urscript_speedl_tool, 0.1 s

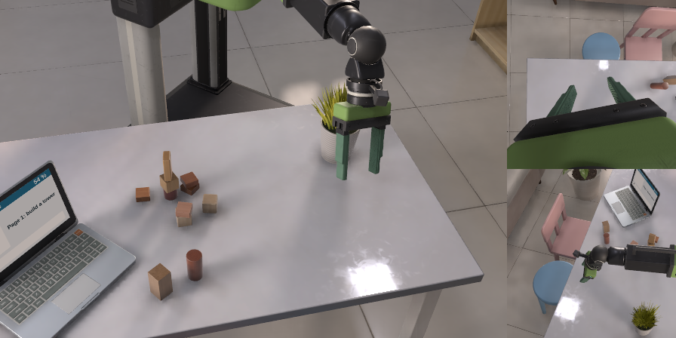R 239 869 930, 2 92 -39, -89 -16 -42, 71. Camera 1622, 2 68 73, 100 -3 0

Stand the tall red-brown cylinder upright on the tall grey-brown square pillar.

speedl(in_tool([-0.018, 0.216, -0.023, -0.32, 0.33, 0.64]), a=5)
rq_move(90)
